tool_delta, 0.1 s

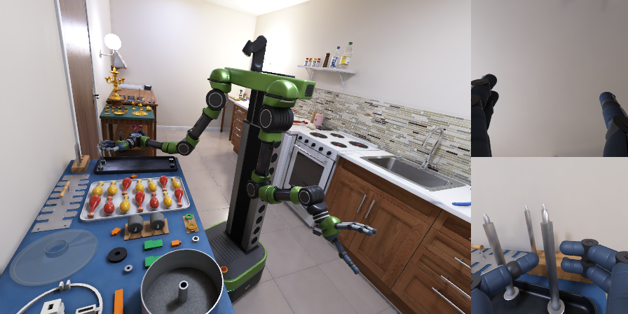R -712 543 1148, -76 0 -65, -65 1 76, 23, tips 0 -21 129, 12 20 130, -12 20 130. L 464 461 491, 47 -8 -88, 4 100 -7, 126, tips 0 75 145, 12 -74 147, -12 -74 147. Base. Camera 652, 6 39 92, 99 -15 0

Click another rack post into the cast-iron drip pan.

R508501475498501500501t500499501i500500500m500500500 L500500500 B500500500
